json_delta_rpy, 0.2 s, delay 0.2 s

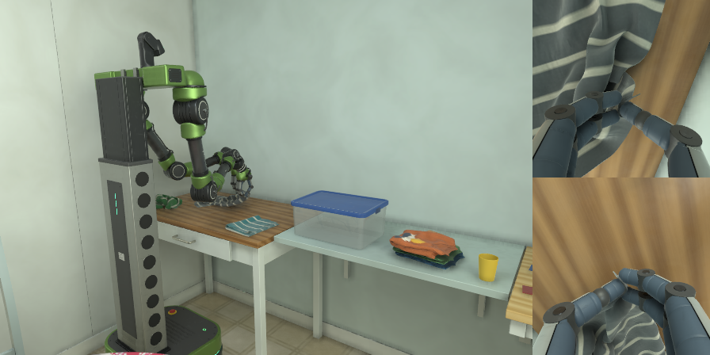R 532 -92 879, 3 -2 -100, -97 23 -4, 0, tips 0 -5 141, 12 6 144, -12 6 144. L 674 99 865, 2 -3 -100, 100 8 1, 0, tips 0 7 141, 12 -8 144, -12 -8 144. Base. Camera -984 -1546 1400, 74 64 -20, 65 -76 -2

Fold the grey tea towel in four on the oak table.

{"right": {"position": {"x": 5.7, "y": -8.3, "z": 26.2}, "rotation": {"roll": -1.1, "pitch": -2.9, "yaw": -0.9}}, "left": {"position": {"x": -3.7, "y": 5.2, "z": 30.3}, "rotation": {"roll": -0.8, "pitch": -2.8, "yaw": 1.4}}}
